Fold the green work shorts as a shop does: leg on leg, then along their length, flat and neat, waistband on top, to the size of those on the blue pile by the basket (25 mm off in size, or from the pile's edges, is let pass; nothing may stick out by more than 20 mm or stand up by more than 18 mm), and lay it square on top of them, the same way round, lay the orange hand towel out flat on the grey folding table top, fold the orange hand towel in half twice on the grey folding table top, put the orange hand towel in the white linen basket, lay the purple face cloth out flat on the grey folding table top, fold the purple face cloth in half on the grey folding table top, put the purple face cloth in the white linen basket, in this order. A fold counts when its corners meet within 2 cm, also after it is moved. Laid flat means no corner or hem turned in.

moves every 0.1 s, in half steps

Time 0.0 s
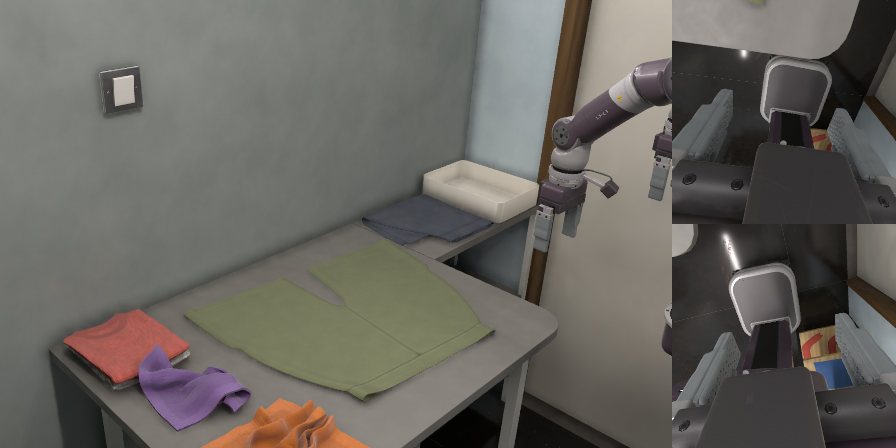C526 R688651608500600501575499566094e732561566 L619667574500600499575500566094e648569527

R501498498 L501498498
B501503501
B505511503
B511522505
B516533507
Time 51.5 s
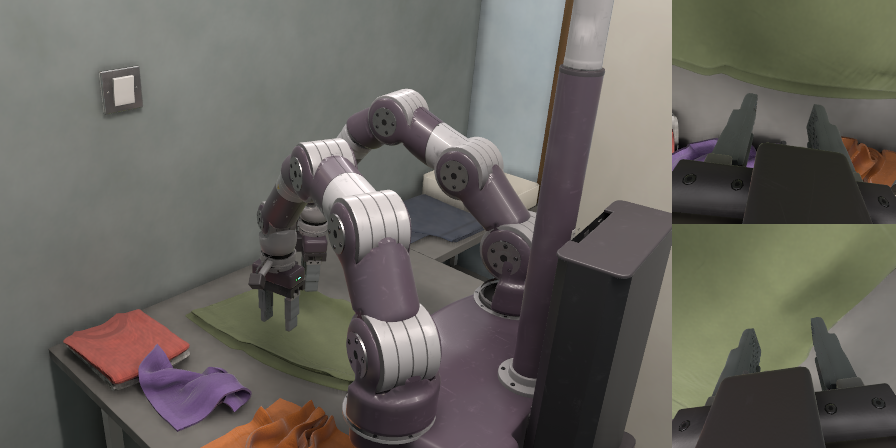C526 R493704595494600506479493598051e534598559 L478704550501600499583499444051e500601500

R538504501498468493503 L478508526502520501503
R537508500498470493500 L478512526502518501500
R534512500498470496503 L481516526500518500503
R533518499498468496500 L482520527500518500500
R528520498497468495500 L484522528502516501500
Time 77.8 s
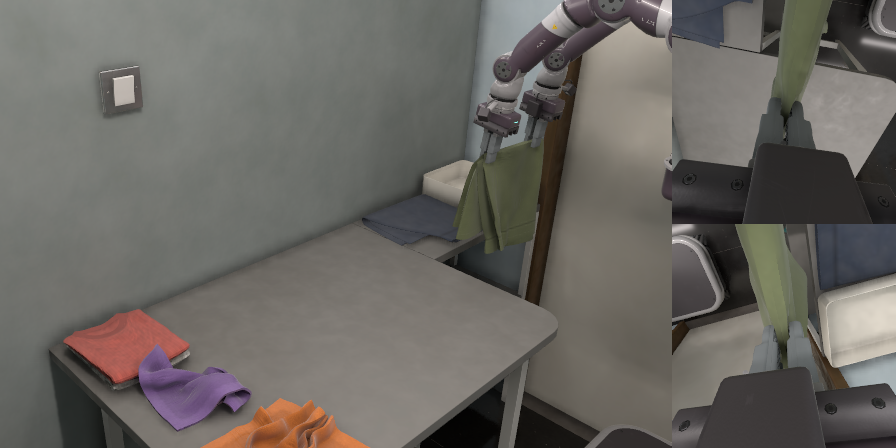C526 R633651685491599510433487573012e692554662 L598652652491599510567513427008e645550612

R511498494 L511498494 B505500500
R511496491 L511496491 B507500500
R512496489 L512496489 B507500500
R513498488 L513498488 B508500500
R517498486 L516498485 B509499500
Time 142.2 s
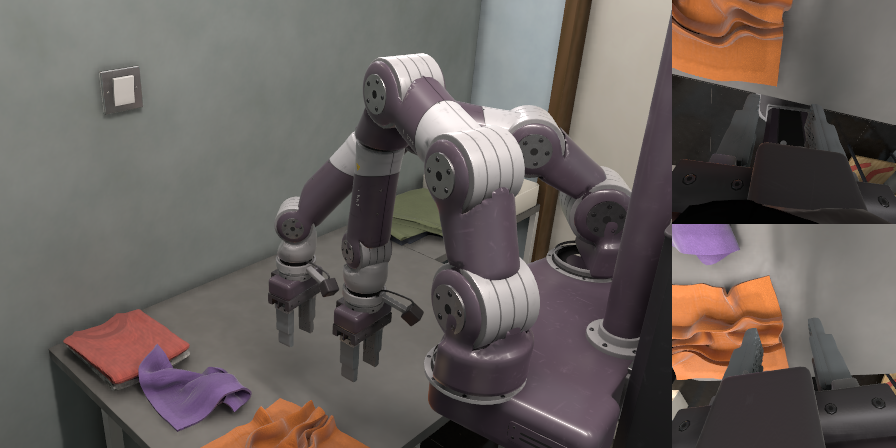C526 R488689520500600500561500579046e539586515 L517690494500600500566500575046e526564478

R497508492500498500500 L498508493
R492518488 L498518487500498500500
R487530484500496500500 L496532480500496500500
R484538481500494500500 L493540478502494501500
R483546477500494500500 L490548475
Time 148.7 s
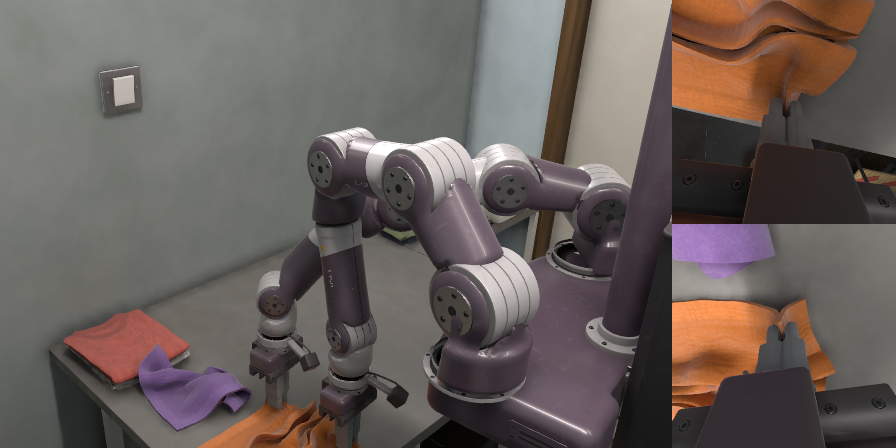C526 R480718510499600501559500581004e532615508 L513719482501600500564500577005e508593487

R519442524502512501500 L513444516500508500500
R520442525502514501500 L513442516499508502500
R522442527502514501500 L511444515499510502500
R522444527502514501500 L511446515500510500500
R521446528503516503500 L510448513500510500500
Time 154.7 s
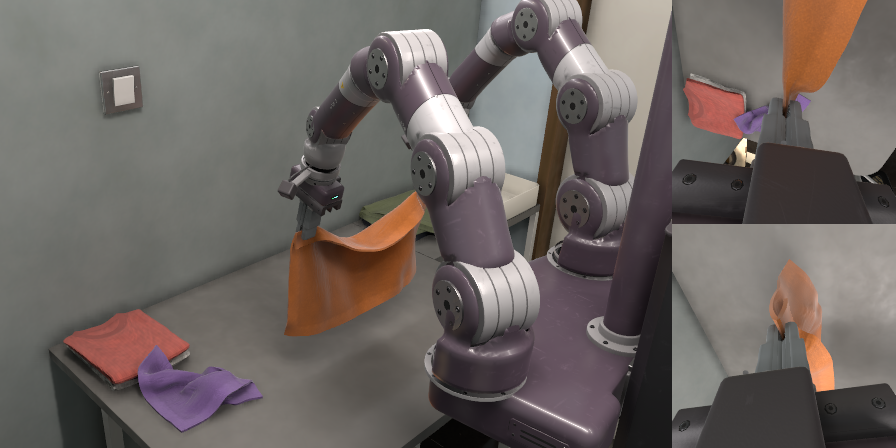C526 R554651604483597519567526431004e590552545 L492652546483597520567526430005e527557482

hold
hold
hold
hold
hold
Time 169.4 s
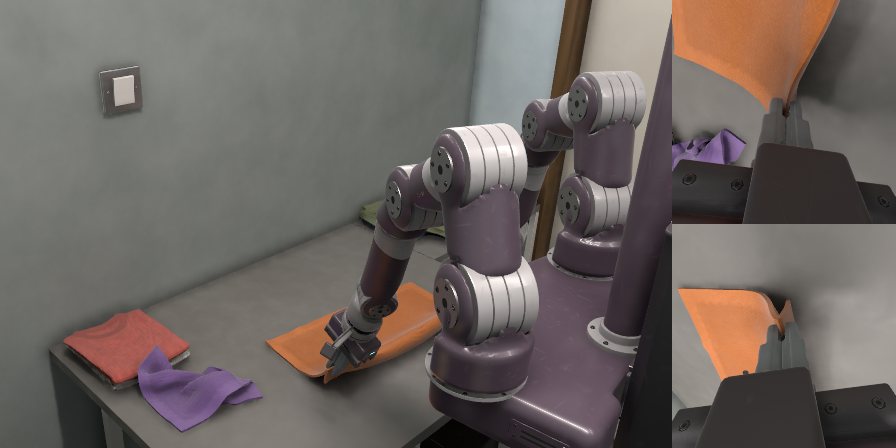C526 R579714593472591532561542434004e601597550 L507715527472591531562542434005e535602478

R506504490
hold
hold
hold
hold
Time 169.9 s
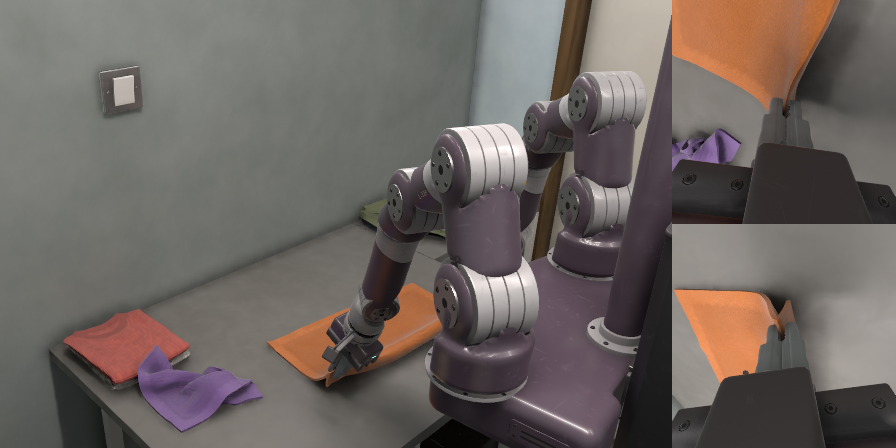C526 R580715592472591532561543434004e601598550 L508716527472591531562542434005e535603477

hold
L501498496
hold
R501498498496500502500 L501498498498500499500
R501498498492500506500 L501498498
R500496500487500510500 L500500497495500496500
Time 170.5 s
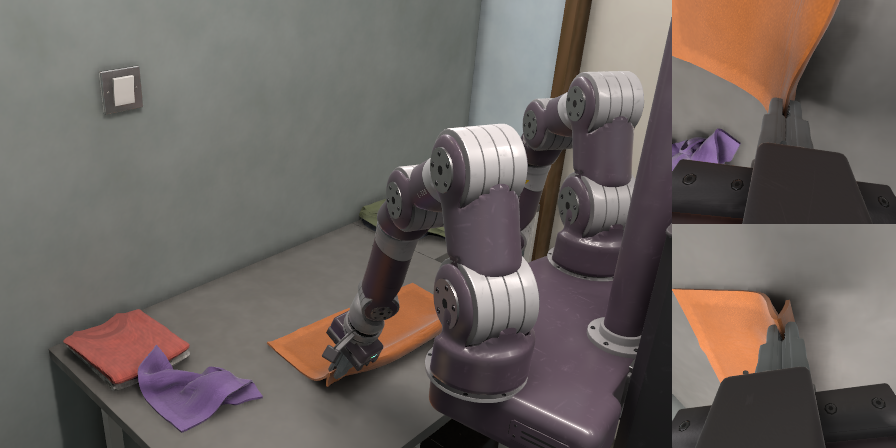C526 R580715592470591529561542432004e601597553 L508716527472591531562541433005e535602478

R500496497481500510500 L501500496492500493500
R501498496479500503500 L501498496491500492500
R503498497480500499500 L502498494488500490500
R504498495481498491500 L502500494485500487500
R504498495479496487500 L502502494482500484500
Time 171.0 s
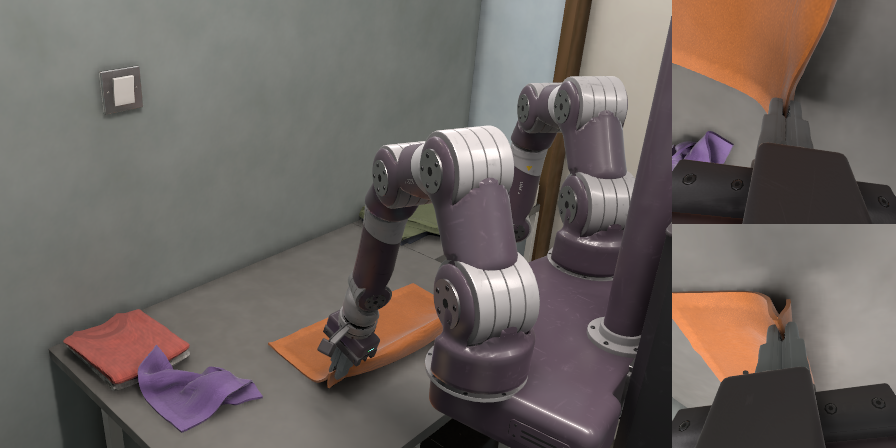C526 R580715592469594512561529427004e601594568 L508716526480596522565529430005e529597488

R503498497481496486500 L502502494480500483500
R503500497483496486500 L501500496485500487500
R503498497486496488500 L501498496491500492500
R503496497492498493500
hold
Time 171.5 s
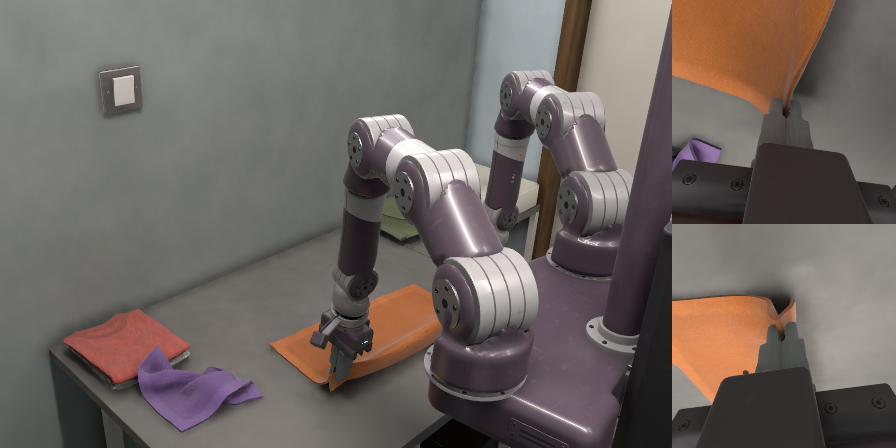C526 R581716591479598497566512426004e596591578 L509717525490599510567514427005e522592502

Le500500500
R500498497
hold
hold
hold
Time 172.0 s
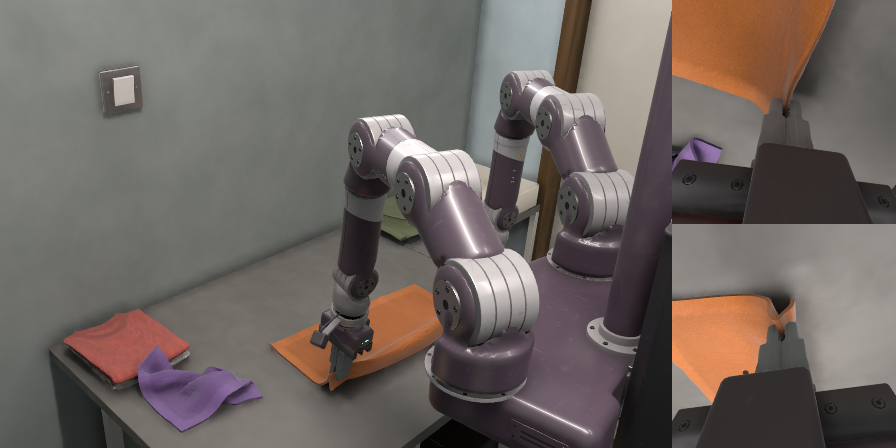C526 R581716591479598497566512426004e596591578 L509717525490599510567514427005e522592502

hold
R500498497497500497500 L500498497498500499500
R500498497491498492500 L500500494489500491500
R500500497485496487500 L501504493480500483500e491518489
R497502497483496483500 L501508493474500478500e491532479
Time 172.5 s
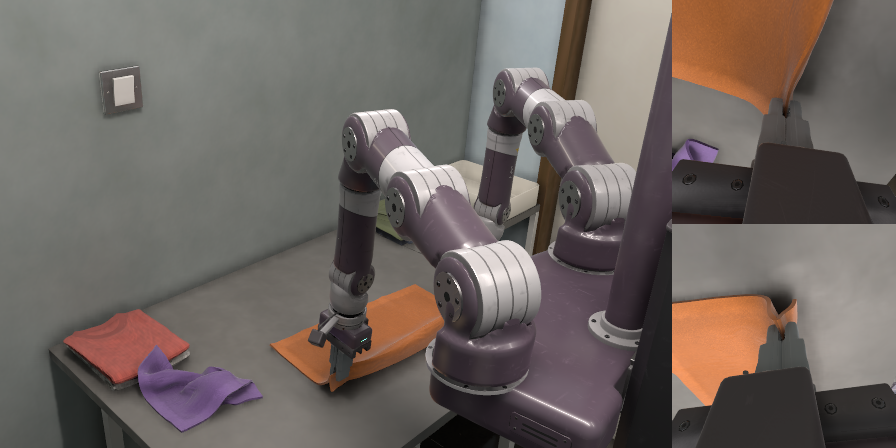C526 R581716591486598489568501426004e593591582 L509717525493600507568510427005e520591505

R499502492481496479500 L503504497467500471500e490542475
R504498493483496477500 L505498494459500465500e486548477
R507500492484496478500 L508502491452500458500
R508508494493496481500 L507508495450500457500e479568482
R507516498505498485500 L544524498461502448500e486576483
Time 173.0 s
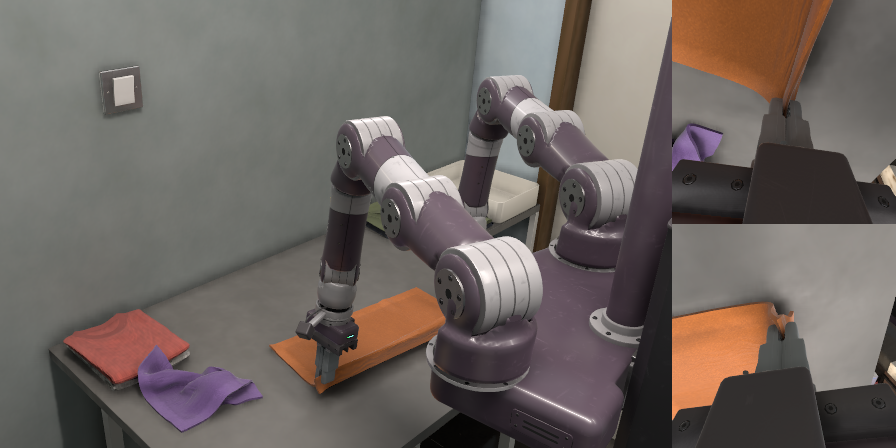C526 R582718589505597477568480430004e586595582 L504719522496599488569494428005e517594506

R507524501515500492500 L567530505485502453500
R506520500520500496500 L533518507507502485500
R504518495521502503500 L505518497513500509500
R501514496520502507500 L500516497515500513500
R498508499519500509500 L498510499515500513500
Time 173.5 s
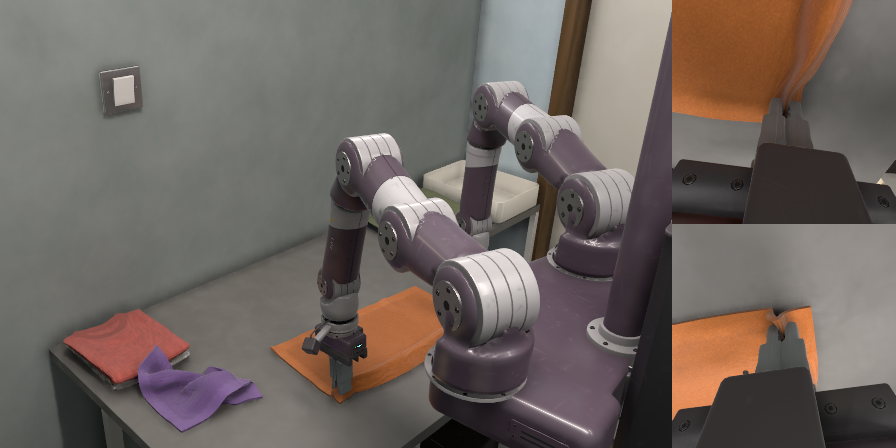C526 R583723589504600494568493427004e584597581 L511724523504600494568493427005e518601506

R498504499515500507500 L500506497512500510500
R500502497510500506500 L501502498509500508500
Re507502485 Le499496504
R501498496 Le497500503
Le499498502
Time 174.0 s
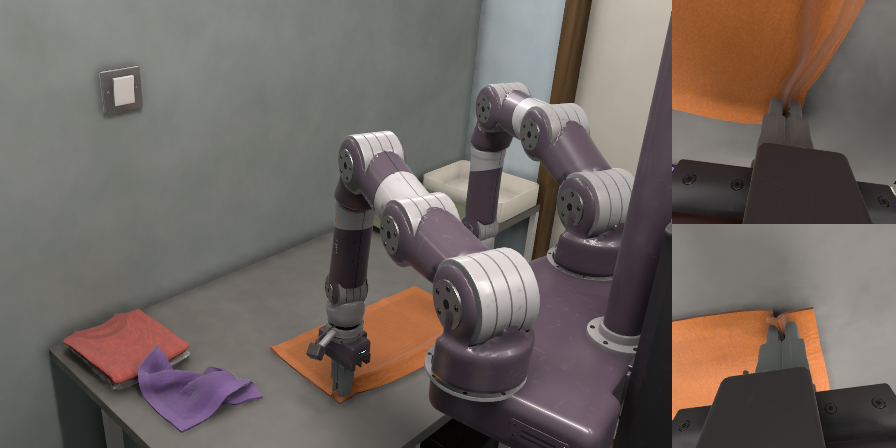C526 R583724589501600500568500427004e586598579 L511725523500600499568500427005e519600507

R500498497502500501500 Le500502500
Le498500499
Le498500499
Le500502500
L500498497e500502500
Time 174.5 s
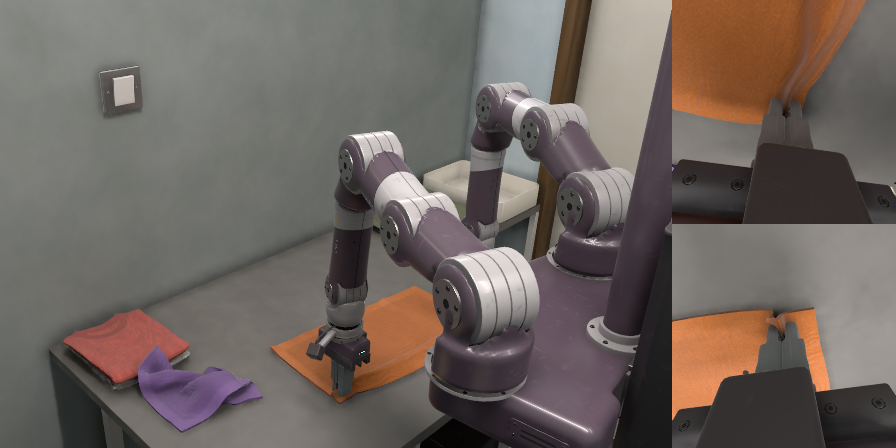C526 R583724589500600500568500427004e586598579 L511725524500600499568500427005e519600507

Le498498499
Le500500500
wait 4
L500500497
R501500498
L500500497
R500500497 L501500498
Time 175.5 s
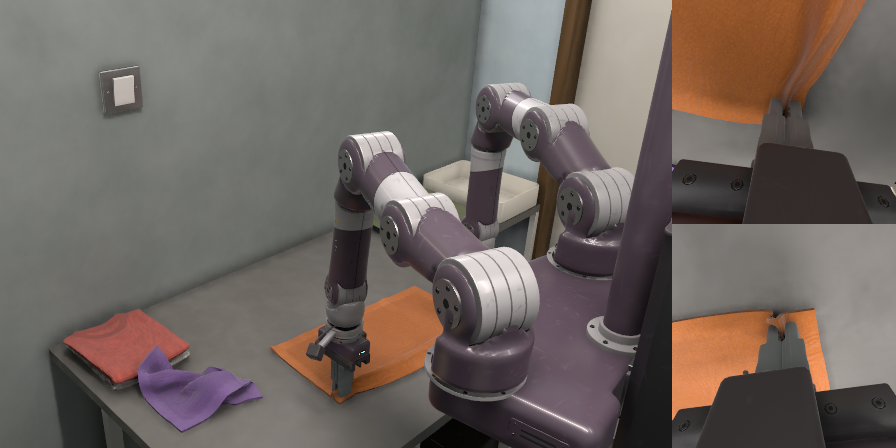C526 R583725589500600500568500427004e586598580 L511725523500600499568500427005e518600507

R500500497502500501510 L501502498501500498507
R501500496500500500508
R502498494500500500504 L502500494500500500513
R504498493 L504498493
R507498492500500500506 L505496491502500501506
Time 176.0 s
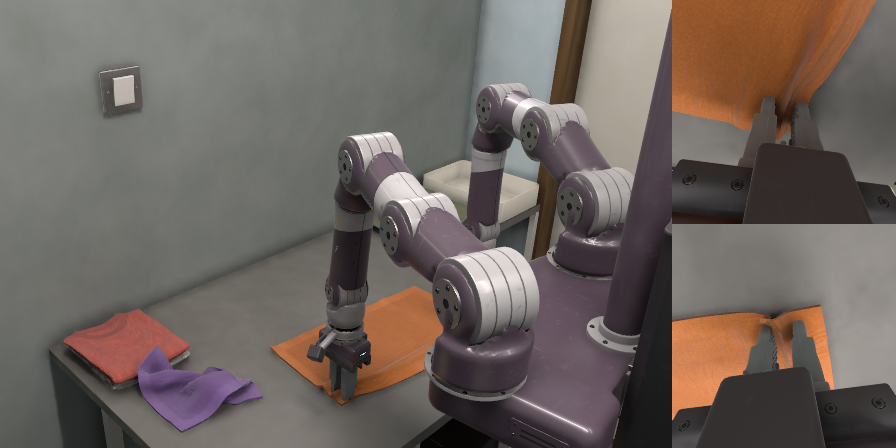C526 R583725588500600500568500427024e586598580 L511726523500600500568500427024e518601507

R507498492 L505496491
R505500491501500498506 L505498491500500500506
R505500491 L505500494
R505498491501500498506 L505502494500500500506
R505496491 L505502491
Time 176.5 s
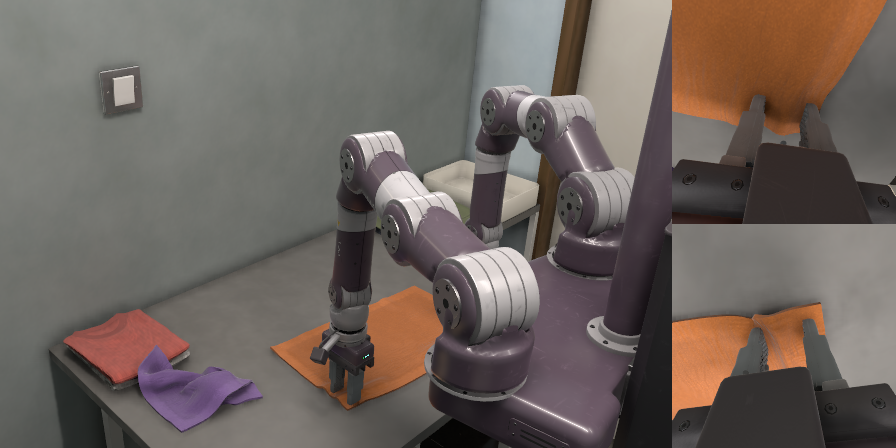C526 R585725587500600500568500427036e588598577 L513726521500600500568500427036e519600507

R504496493500500500506 L505500491500500500506
R504496493 L505500491
R505496491 L504500493
L502500494
R502498494
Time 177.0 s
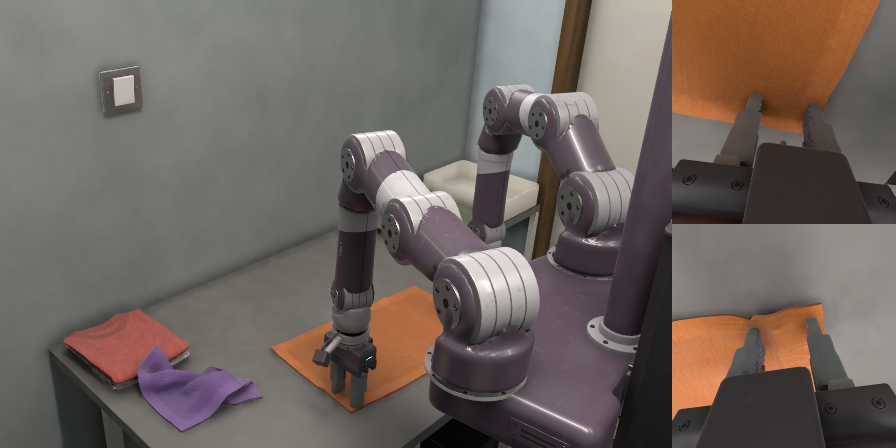C526 R586724586500600500568500427042e588598576 L514726520500600500568500427042e519600507

R501500496
hold
L501500498
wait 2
R501490498 L500492497
R501478498 L500480497
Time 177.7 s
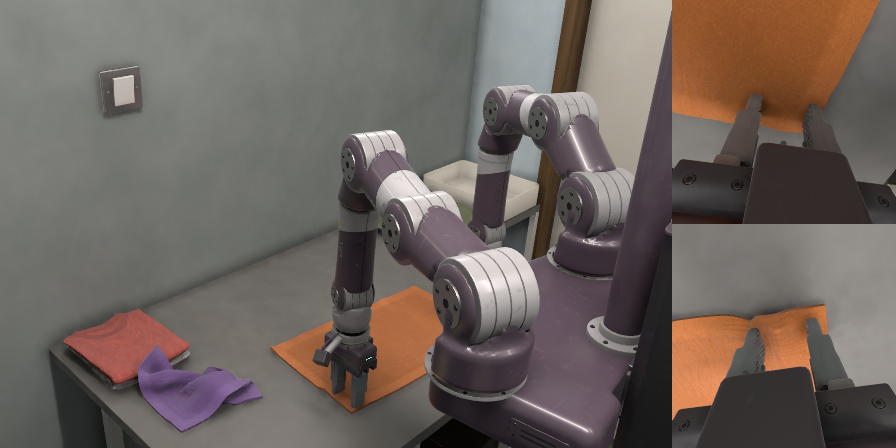C526 R586724586500600500568500427042e589598576 L514726520500600500568500427042e520600507

R500466497502502501500 L500468497
R498456499 L501456496
R494450500500496500500e492454512 L503450500501496498500e504474493
R486450507498490499500 L509450502501492498503
R472452511498484499500 L513450506500484500500
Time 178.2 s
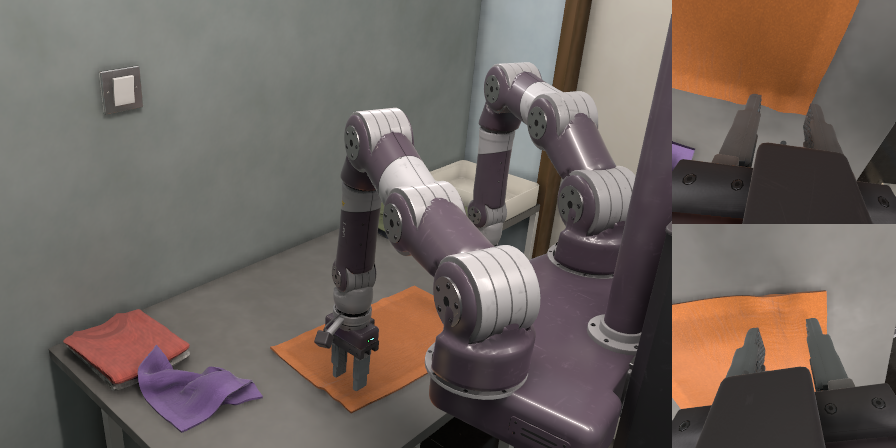C526 R584713587500600501570500429042e587586576 L514715521500600500570500428045e521589505

R460452516500476500503 L519452509500476500500
R450456518499470502500 L525454511500470500500
R445460521499466502500 L528458514500466500500
R441464523500464500500 L529464515498464499500
R439468522502462501500 L528470516500462497500
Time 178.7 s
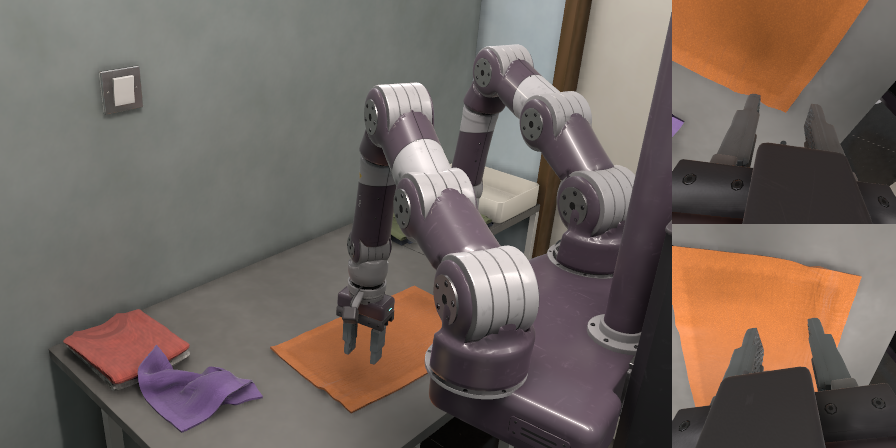C526 R571701592500600500587500451045e580578571 L521703524500600500587500451045e528579503

R444476515500464500500 L527476518501464498500
R451482511500468500500 L525482517500468500500
R456488505499470502500 L524486515500470500500
R458490503500472503500 L523488517501472498500
R458490503502472501500 L523490517501472498500
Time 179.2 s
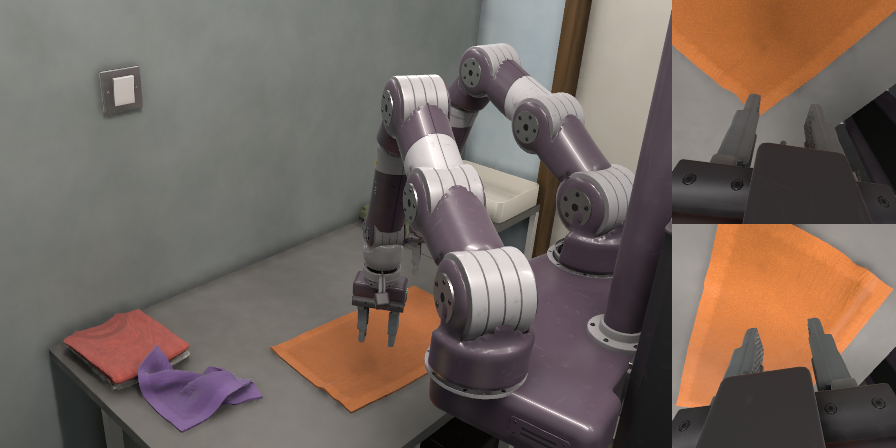C526 R557697595500600500598500479045e574578568 L527699530500600500598500479045e534577503

R457492500500472500500 L524490518500472500500
R459492499500472500500 L524492518500472500500
R459492499502472501500 L524492518501472498500
R457492497502472501500 L524492518501472498500
R459492496500472500500 L524492518500472500500
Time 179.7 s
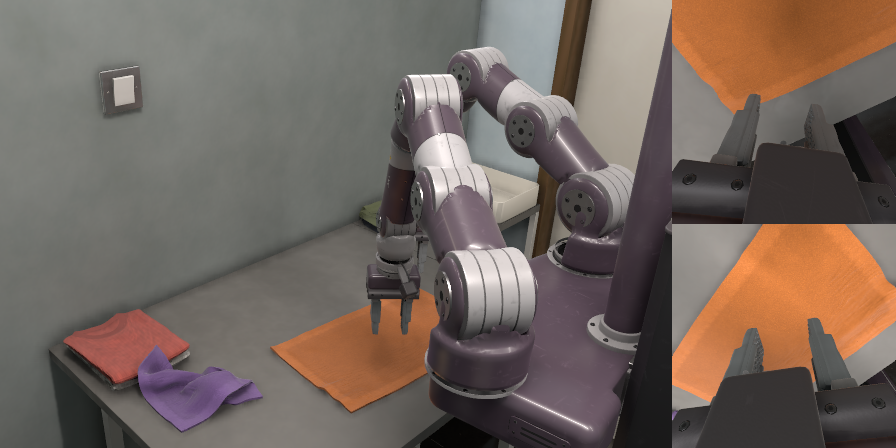C526 R546695596500600500600500505045e568579565 L533697535500600500600500506045e539577504

R457492495500472500500 L524494518500472500500
R457494495499472502500 L526492519501472498500
R457494492499472502500 L527492521501472498500
R458494490500470500500 L527494521500472500500
R458494490502470501500 L527496521500472500500
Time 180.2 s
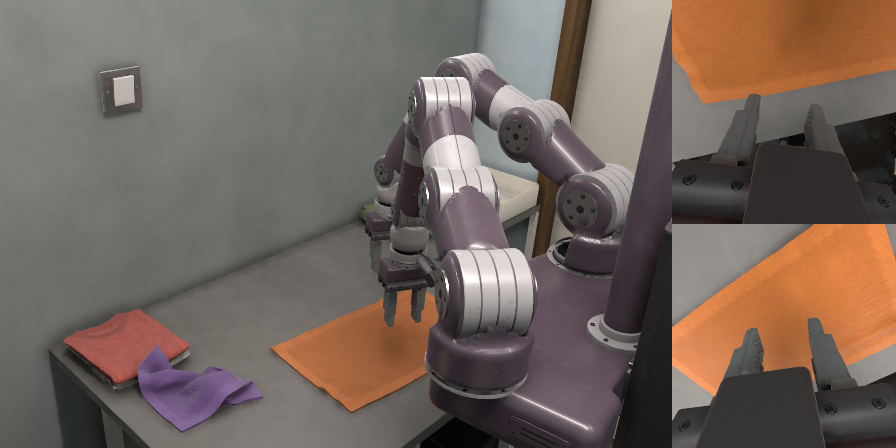C526 R534694594500600500595500532045e562582562 L540695541500600500595500532045e544578505

R458494488502472501500 L526496519501472498500
R459496486500472500500 L528496519501472498500
R459496483500472500500 L527496521500472500500
R462496483499474502500 L527496521500474500500
R465496483499476502500 L526496519501476498500
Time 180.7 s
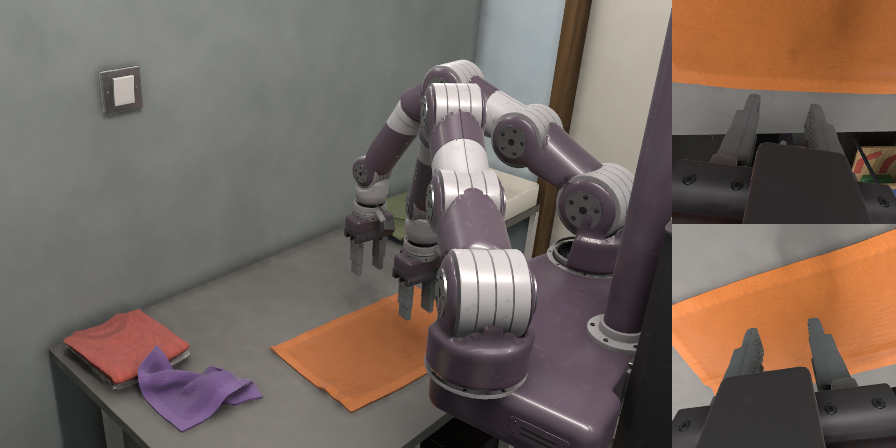C526 R523693591500600500583500555045e557584559 L547695548500600500583501555045e549581507

R472498484502480501500 L519498514501480498500
R479498487502484501500 L515498510500484500500
R488498492500490500500 L510498504500490500500
L504498501
hold
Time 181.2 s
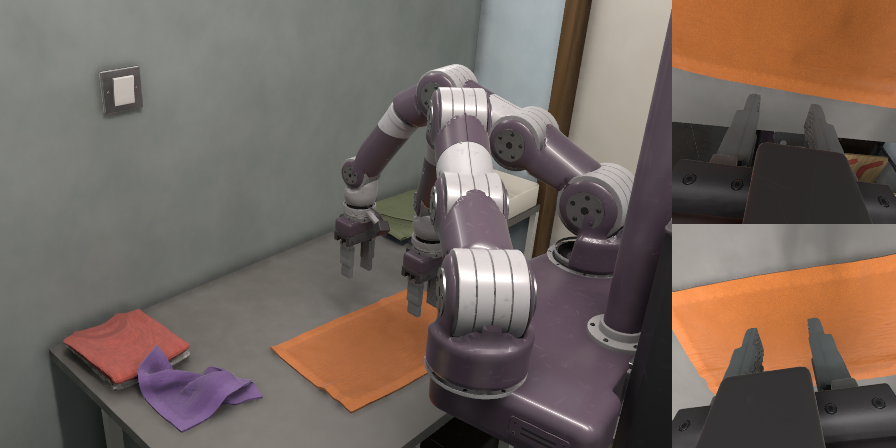C526 R518693589500600500576500565045e554585557 L551695551500600500576500565045e551582507

R501498496
hold
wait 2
R501512498 L500512497
R501528498 L501530496
R501546496 L501548496
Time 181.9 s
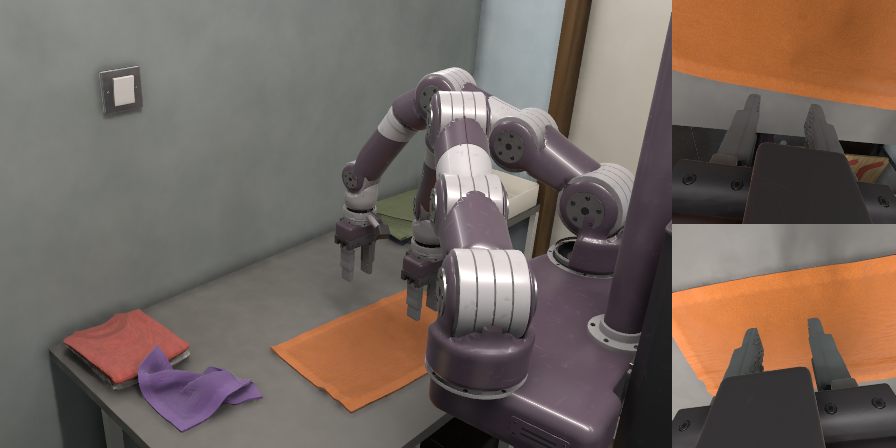C526 R518697588500600500576500565045e554588557 L551698550500600500576500565045e551585508

R500558497502502501500 L503558497
R501570496 L502572494500502500500
R503576497 L501578493
R503574497 L501574496503502500500
R503566497 L501566496
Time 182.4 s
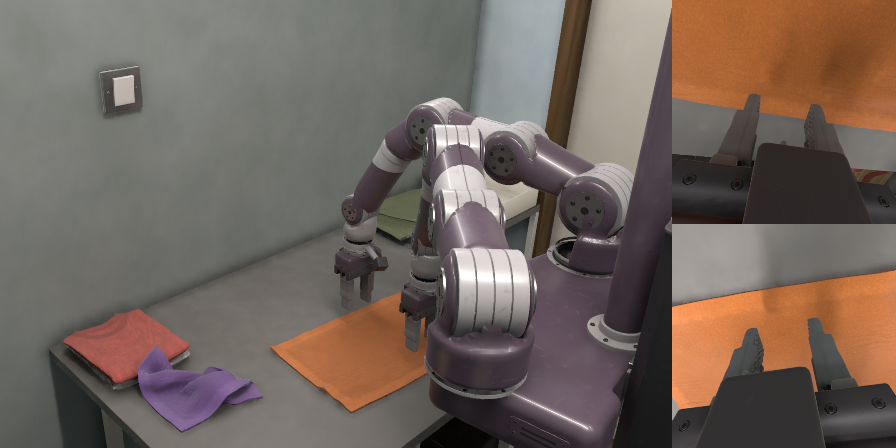C526 R519716588500600500576500564045e551603560 L551717550500600499577501564045e551600513

R501550496 L501552496
R500536497500502500500 L501536496
R500516497 L501518496
hold
hold
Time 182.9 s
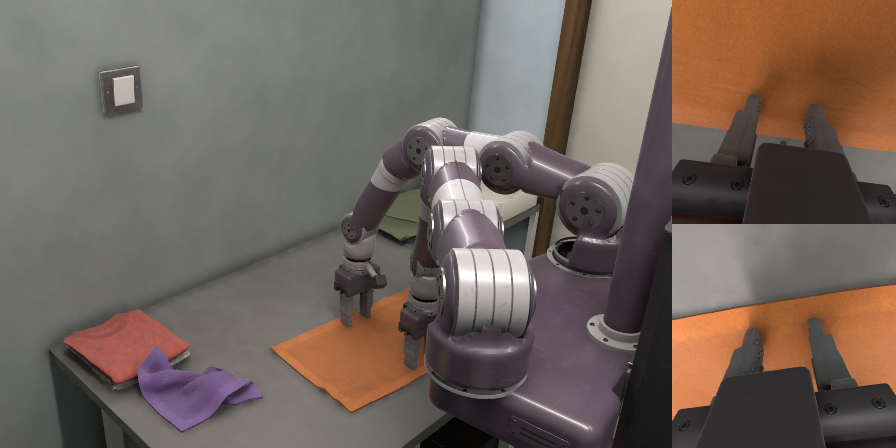C526 R519724588500600499577501564045e550611560 L551726549500600500577500564045e551608514

R501498498
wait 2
R500498497
R500500497 L501502498
R500504497 L501504498
R500504497 L500504497
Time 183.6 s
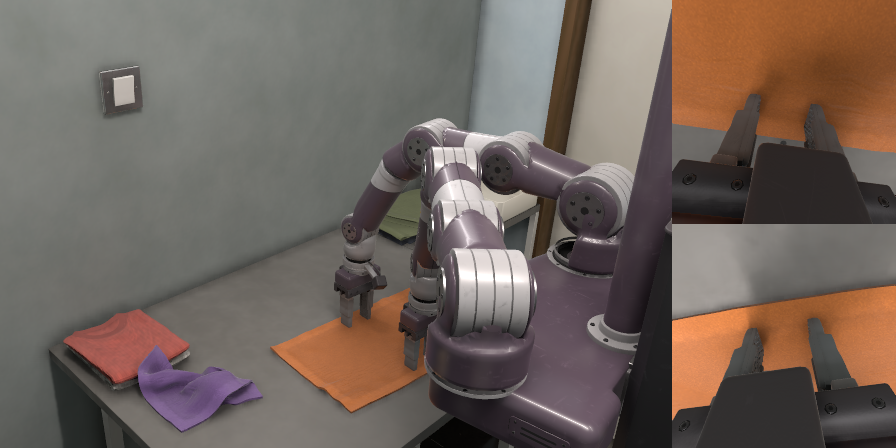C526 R519725588500600499577501564045e550612560 L551726549500600500577500564045e551608514

R500504497 L500504497
R500504497 L500504497
R501504498
hold
R500504497500500500495 L500504497500500500495
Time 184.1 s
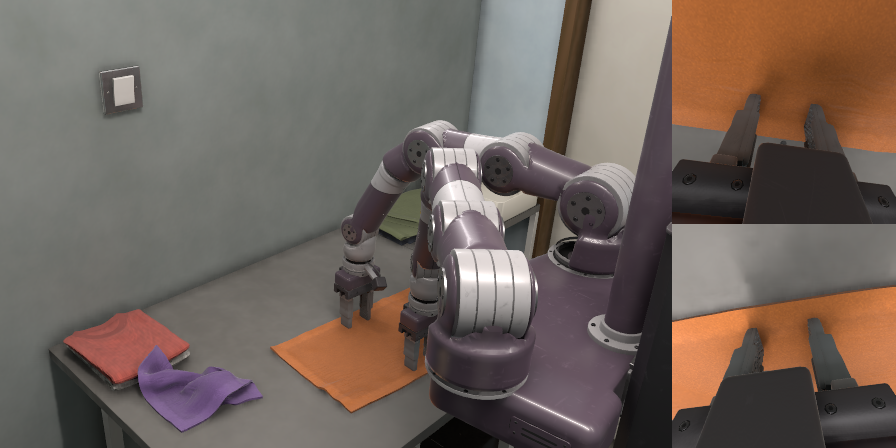C526 R519725588500600500577500564045e550612560 L551726549500600500577500564045e551608514

hold
hold
hold
R501502498500500500495 L500504497500500500496
hold
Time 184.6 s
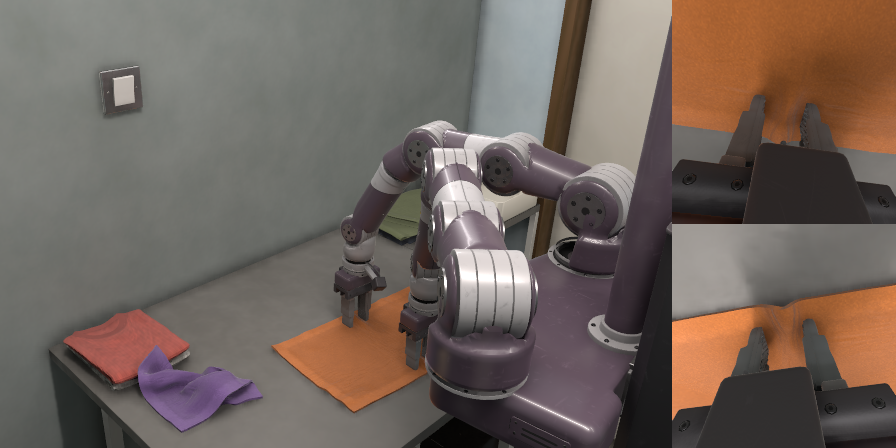C526 R519725588500600500577500564035e550613560 L551726549500600500577500564037e551608514

R503504497
hold
R503504497500500500496 L500504497500500500495
hold
hold
hold
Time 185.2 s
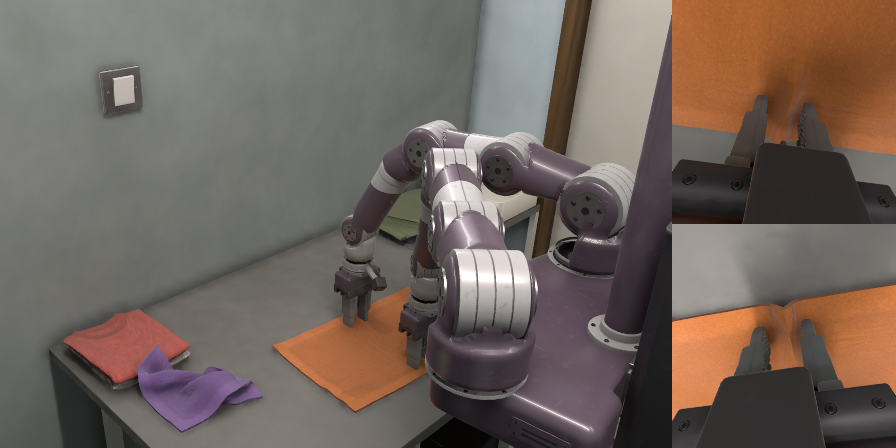C526 R519725588499600500577500564032e550612560 L551726550500600500577500564032e551609515

R501504496500500500495 L500502497500500500495
hold
L500504497
hold
R503504497498500499495 L500504497500500500495
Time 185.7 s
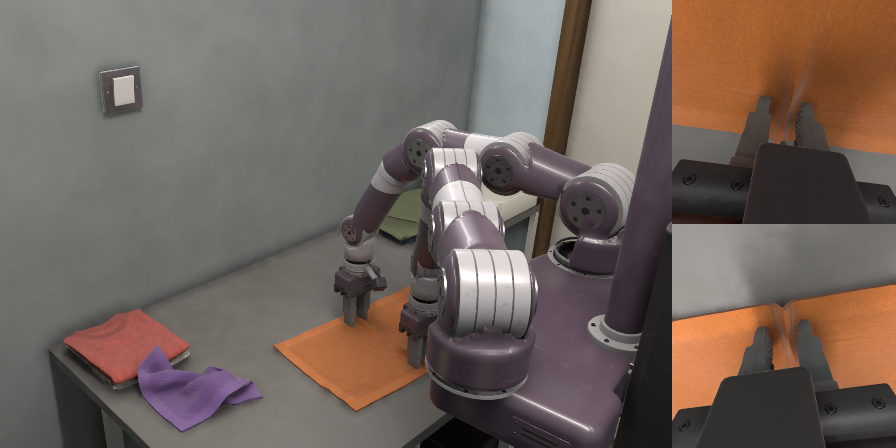C526 R519725588499600500577500564022e550612560 L551726550500600500577500564022e551608515

hold
R503504497500500500500
hold
R501504496500500500496 L500504497500500500495
hold
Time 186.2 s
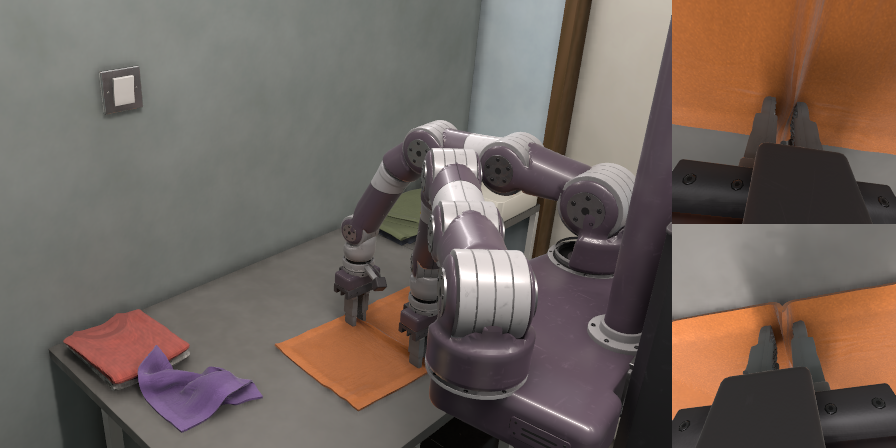C526 R519725588499600500577500564018e550612560 L551726550500600500577500564017e551609514

hold
hold
R503504497500500500495 L498504496500500500496
hold
hold
hold
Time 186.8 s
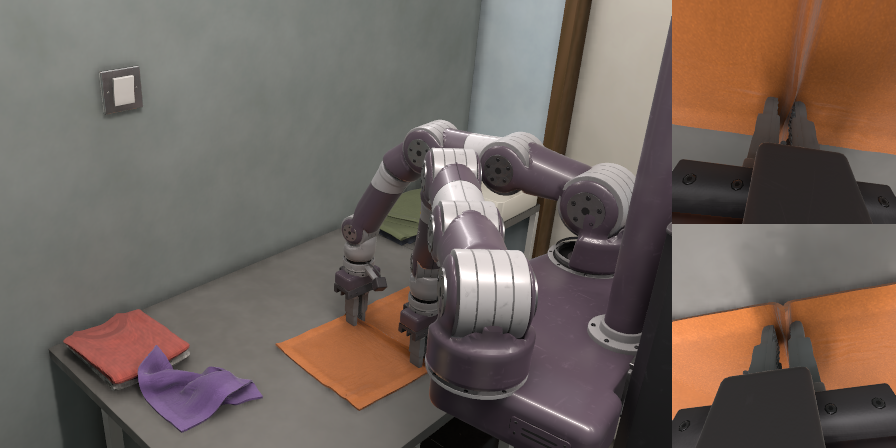C526 R519725588499600500577500564013e550612560 L551726550500600500577500564014e551609515

R503504497498500499496 L501504496500500500496
hold
hold
hold
R501504496500500500497 L498504496500500500497
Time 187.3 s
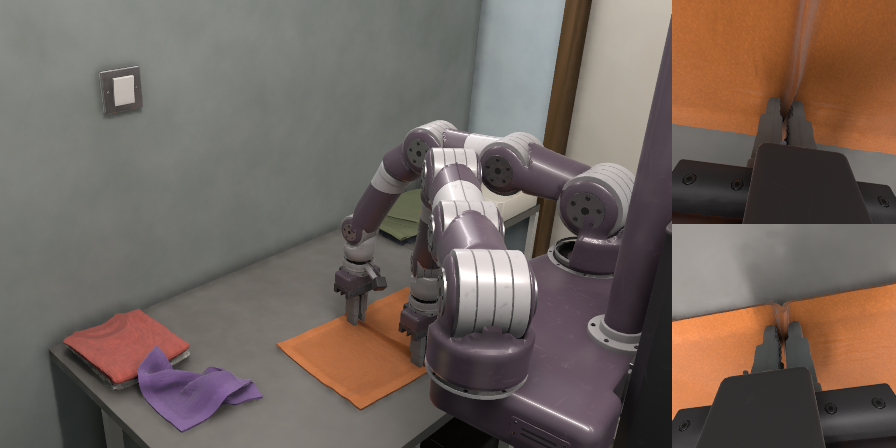C526 R519725588499600500577501564006e550612560 L551726550500600500577500564006e551608515

R501504496500500500497
hold
hold
hold
R501504496500500500490
hold
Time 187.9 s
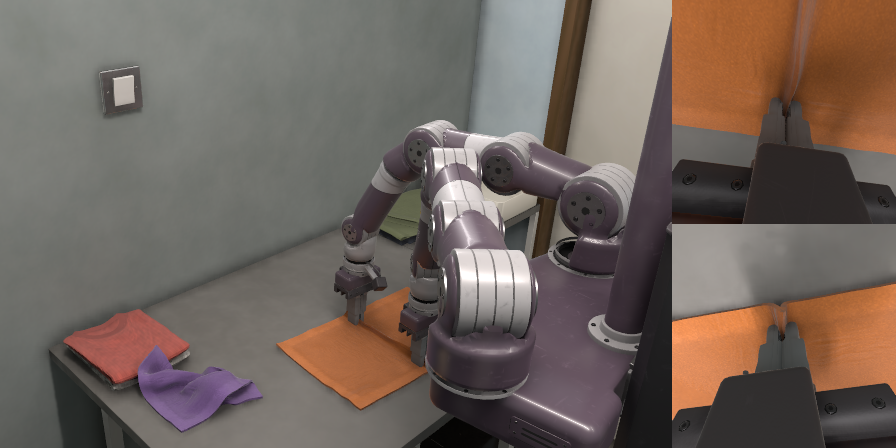C526 R519725588499600500577501564004e550612560 L551726550500600500577500564005e551608515

hold
hold
hold
hold
hold
hold
hold
hold
hold
hold
hold
hold
hold
R501506496
hold
R501504496
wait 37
R501494496 L500496494
R503484497 L500486494
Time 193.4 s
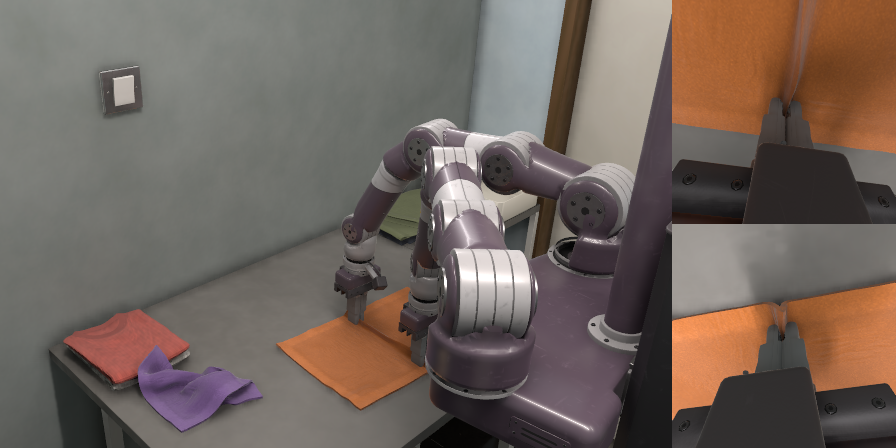C526 R519725588499600500577501564004e550612560 L551726549500600500577500564005e551608514

R501470498500498497500 L500472497
R501458498 L501458498
R503450497 L501448498
R503444497 L500444497
R501444498 L500444497
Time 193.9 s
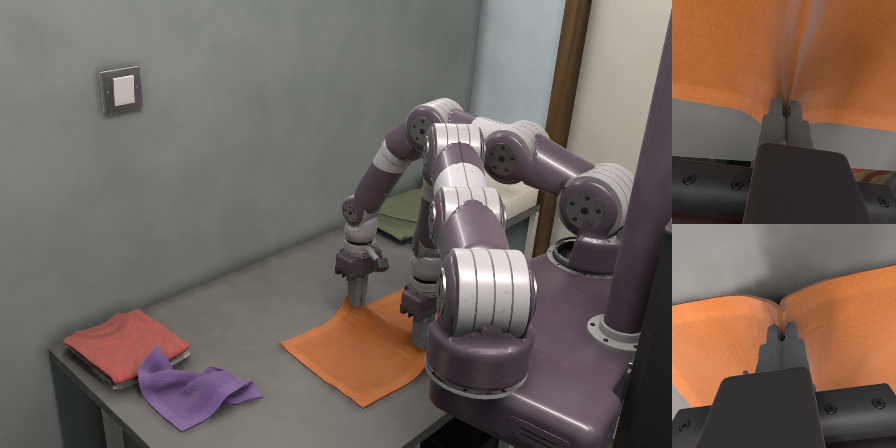C526 R519713588500600500576500564004e551602560 L551714549500600501577500564005e551598513

R500444497 L500446497497500500500
R500444497 L500446497
R500444497 L498444496
R500442497500502500500 L497442495499502502500
R498442499499504502500 L494442492499504502500
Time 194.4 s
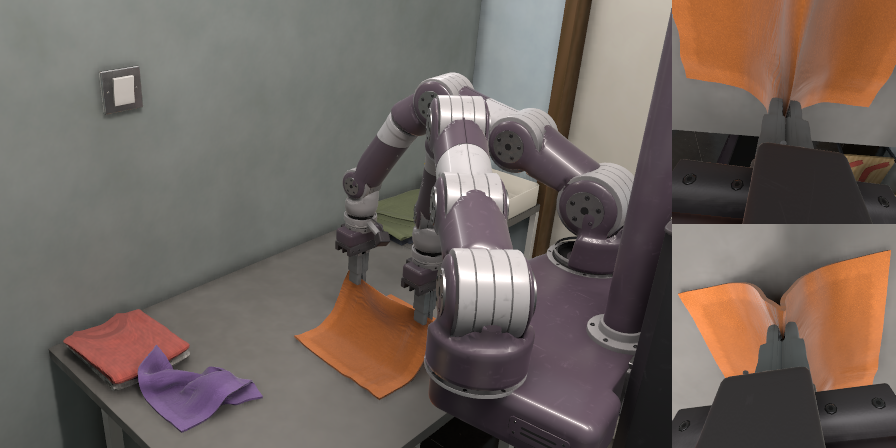C526 R519698588499600500577501564004e553589558 L551699549499600499577501563005e551586509

R498442499499506502500 L491442492499506502500
R497444497497506500500 L488444492499506502500
R495446496497508500500 L486448488497506503500
R494450498499508502500 L485452490497508503500
R494456498497508503500 L482456487497510503500
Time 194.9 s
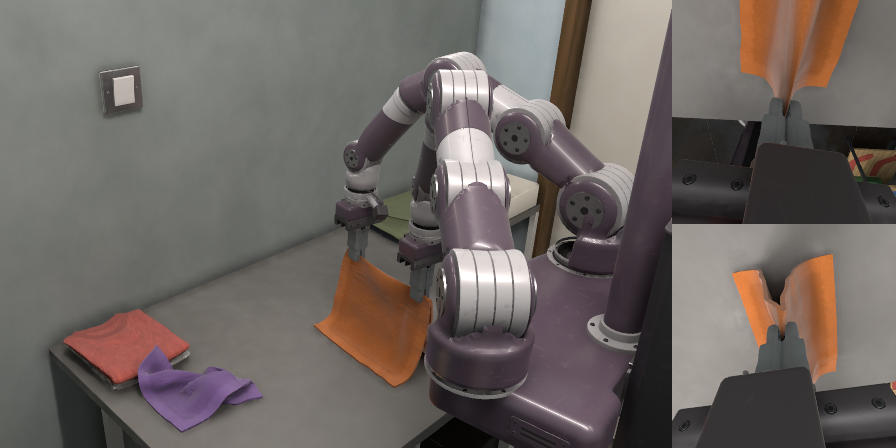C526 R518684588498600498581503559004e557580555 L547685547497600498581503558005e550575504

R494460498497510503500 L476458488496510505500
R489460498498514506500 L469460484495512506500
R485460495496516507500 L460462482496516507500
R481464494496518507500 L455464479496518507500
R480468493496520507500 L453468478496518507500
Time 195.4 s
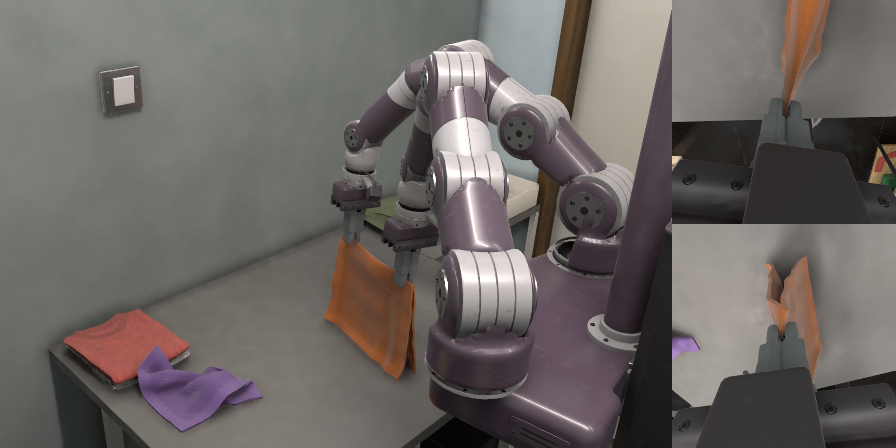C526 R514674588492600496588509547004e559574554 L537675543492600495588510546005e546567499

R478474495496520507500 L449474480496518507500
R478482495498518506500 L449482480496518507500
R478490495498518506500 L450490481496518507500
R478494495498518506500 L452494485499518507500
R478496495498518506500 L452496485499516507500
